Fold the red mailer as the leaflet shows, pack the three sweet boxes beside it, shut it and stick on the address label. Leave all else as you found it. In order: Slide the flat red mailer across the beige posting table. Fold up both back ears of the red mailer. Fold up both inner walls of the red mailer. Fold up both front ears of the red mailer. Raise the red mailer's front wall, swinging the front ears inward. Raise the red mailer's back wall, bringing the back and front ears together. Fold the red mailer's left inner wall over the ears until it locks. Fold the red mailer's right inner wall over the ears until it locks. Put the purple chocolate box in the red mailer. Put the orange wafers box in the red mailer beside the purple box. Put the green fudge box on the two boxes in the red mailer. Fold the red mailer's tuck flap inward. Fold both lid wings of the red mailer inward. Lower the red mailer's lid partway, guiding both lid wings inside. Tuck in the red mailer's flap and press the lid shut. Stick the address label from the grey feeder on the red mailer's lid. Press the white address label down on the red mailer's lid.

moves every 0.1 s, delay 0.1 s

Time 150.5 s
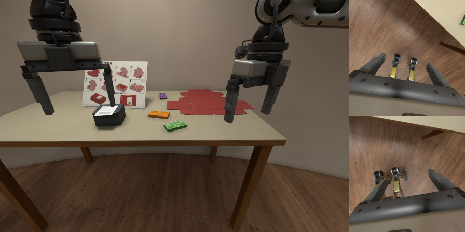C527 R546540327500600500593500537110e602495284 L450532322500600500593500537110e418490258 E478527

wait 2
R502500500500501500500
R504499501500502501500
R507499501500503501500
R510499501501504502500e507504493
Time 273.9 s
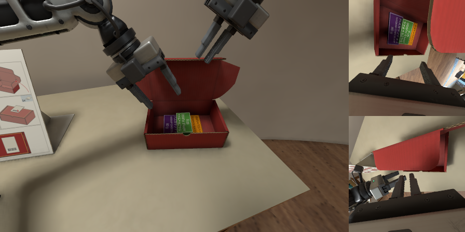C542 R518529334450586499586550503028e599511298 L494550324552586502586448503073e406513283 E490542

R538483502499500503538 L480463524500500494500
R539498518499500504540 L476471528500500494500
R536511531499500504500 L472483533500500496500
R532518536500500503500e503509500 L468494536500499498500
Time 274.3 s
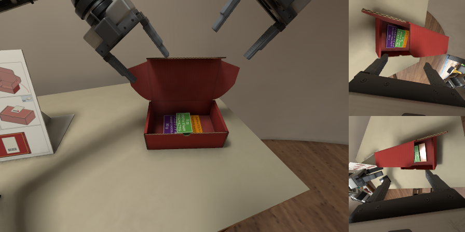C542 R535524338445583498583555502095e606513292 L484535335560580502580440503096e405511282 E490542

R528523538500500503500 L467500537
R523525537500500503500 L470502536
R512523529500500502500 L483505529500500500500
R501518519500500502500 L495508519
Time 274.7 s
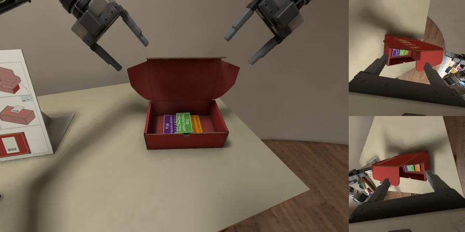C542 R545533353441581498581559502095e606518294 L471535350560580502580440503096e410513285 E490542

R497510509 L501506509
hold
L500500501
hold
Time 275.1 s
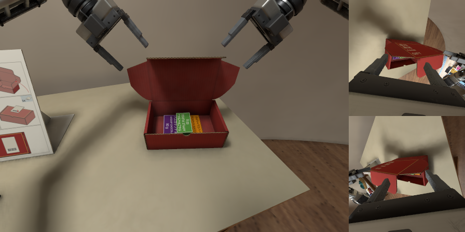C542 R545537357440580497580560503095e604520296 L471537354560580501580440503096e414514288 E490542

hold
R495500498500501500500 L505500499
R490500496 L510500498
R490500497500501500500 L510500499
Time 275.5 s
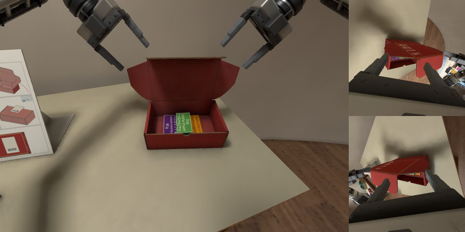C542 R543537356440580498580560502095e604520296 L472537353560580502580440503096e414514288 E490542

R493501499 L506501500500499500500
R496502499500501500500 L504502499
R498503496499502500500 L502503497499499500500
R497503492498503500500 L503504493498498500500
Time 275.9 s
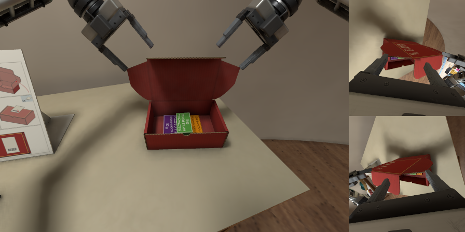C542 R541537355440580499580560500095e605520296 L475537353560580502580440504096e414514288 E490542

R495504489496504500500 L505504489496496500500
R492504487496504500500 L509504486495495499500e489498493
R489504485495505501500 L512504485495494499500
R483503484494506502500 L518504485495494498500
